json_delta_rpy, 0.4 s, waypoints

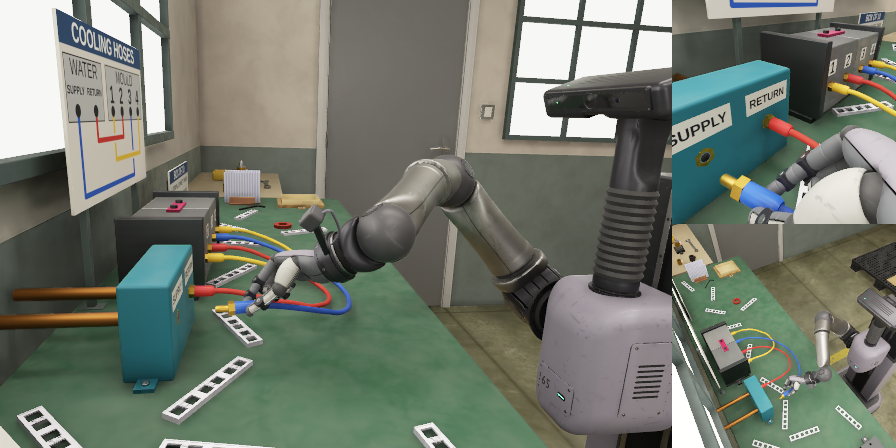R 588 17 942, 70 22 -68, 31 -95 2, 5, tips 14 27 104, 14 50 106, 6 38 52, -9 36 47. Base. Camera 565 587 1184, -14 -96 -23, -99 14 4

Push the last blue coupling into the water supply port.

{"arm": {"position": {"x": 36.9, "y": -4.7, "z": -14.2}, "rotation": {"roll": 0.1, "pitch": 0.1, "yaw": -8.7}, "grip": 0.00, "thumb": {"thumb_x": 2.1, "thumb_y": 13.5, "thumb_z": -4.5}, "index": {"index_x": 2.0, "index_y": -12.9, "index_z": -5.0}, "middle": {"middle_x": 0.0, "middle_y": -0.5, "middle_z": 0.2}, "ring": {"ring_x": 0.0, "ring_y": -0.5, "ring_z": 0.1}}, "base": {"forward": 0.1, "left": 0.0, "turn_left": 0.0}}
